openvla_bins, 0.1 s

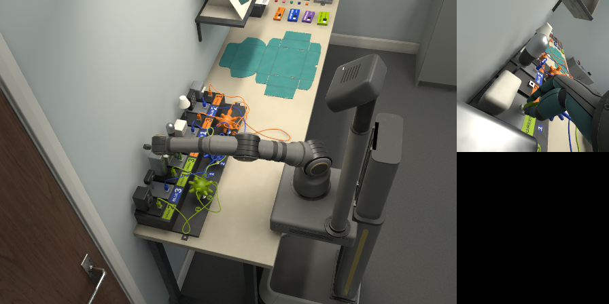R -196 11 1799, 2 62 79, 45 -71 54, 1, tips 8 30 104, 13 48 105, 6 38 52. Base. Camera 1491, -7 -64 -77

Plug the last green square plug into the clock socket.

128 128 128 128 128 128 24 127 120 129 127 136 129 127 128 131 128 128 128
